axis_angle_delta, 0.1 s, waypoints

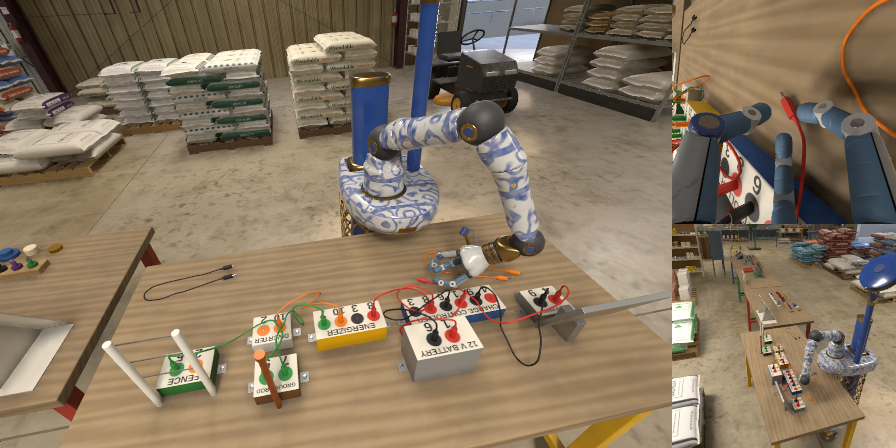R 369 82 46, -31 -74 -60, 23 55 -80, 29, tips 0 -22 147, 20 11 146, -19 11 146. Base. Camera 963 -264 714, -80 8 -60, 14 99 -6

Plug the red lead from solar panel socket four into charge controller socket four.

position: 0.0 0.0 -0.4; rotation: 0.35 -0.78 -0.52 0.5; gripper: 2.9; index: 0.0 0.0 0.0; middle: 0.0 0.0 0.0
base: 0.0 0.1 0.0
